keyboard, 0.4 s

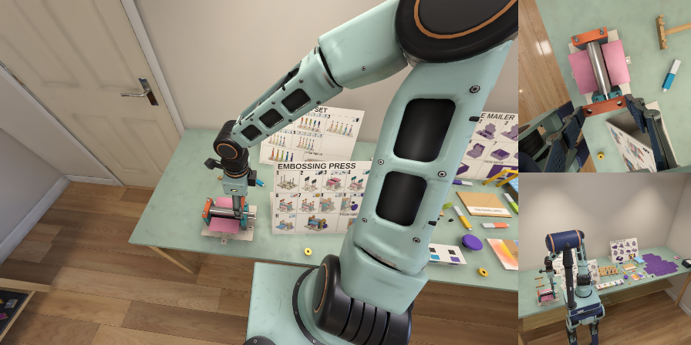R -59 574 306, 0 100 0, 12 0 99, 75. Base. Head 6 53. Camera 755, 0 80 60, 100 0 0

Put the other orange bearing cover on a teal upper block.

> f10 x9
